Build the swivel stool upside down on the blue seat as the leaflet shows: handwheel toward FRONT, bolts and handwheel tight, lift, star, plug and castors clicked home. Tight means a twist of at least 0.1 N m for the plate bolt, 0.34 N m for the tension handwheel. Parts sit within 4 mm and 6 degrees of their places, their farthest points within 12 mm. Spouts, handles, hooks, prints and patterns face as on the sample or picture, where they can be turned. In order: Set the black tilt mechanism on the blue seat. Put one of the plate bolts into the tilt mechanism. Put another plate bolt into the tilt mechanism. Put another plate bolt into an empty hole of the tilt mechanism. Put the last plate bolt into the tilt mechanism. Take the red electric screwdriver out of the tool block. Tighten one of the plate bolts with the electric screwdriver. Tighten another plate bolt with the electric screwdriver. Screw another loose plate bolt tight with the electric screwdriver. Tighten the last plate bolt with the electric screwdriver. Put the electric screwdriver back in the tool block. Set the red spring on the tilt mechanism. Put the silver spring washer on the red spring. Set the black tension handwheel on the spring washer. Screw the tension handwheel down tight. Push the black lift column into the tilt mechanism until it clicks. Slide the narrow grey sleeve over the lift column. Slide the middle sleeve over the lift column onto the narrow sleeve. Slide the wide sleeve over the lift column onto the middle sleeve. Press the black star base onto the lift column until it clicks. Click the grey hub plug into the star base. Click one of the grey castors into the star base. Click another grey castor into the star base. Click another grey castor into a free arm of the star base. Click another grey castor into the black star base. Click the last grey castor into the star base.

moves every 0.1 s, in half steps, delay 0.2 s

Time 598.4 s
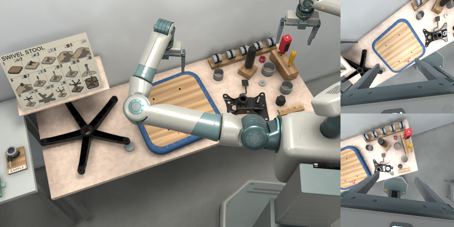C560 R628831523500600500599500489128e703774484 L485841497500600500599500489128e460796419

hold
B500501501
B502504508
B504510519
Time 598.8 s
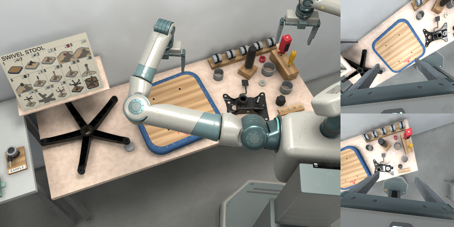C560 R628831523500600500599500489128e703774484 L485841497500600500599500489128e460796419

B506518532
B508525543
B510530553
B511534562
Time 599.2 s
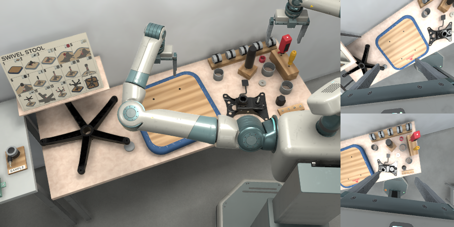C560 R608831526500600500600500498128e686774494 L469840487499600500600501498128e450796407

B511538569
B512541573
B512543576
B512543577
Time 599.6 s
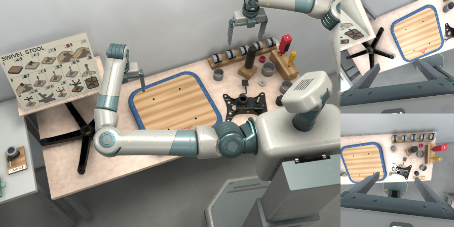C560 R561831526500600500598500518128e644774511 L432841460500600500598500518128e430797378

B512543576
B512541573
B512538568
B511533561
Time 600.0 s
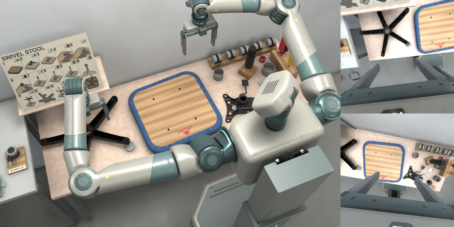C560 R509831514500600500592500540128e594774518 L398841421500600500592500540128e416797340

B509529553
B507523543
B506517531
B504510519
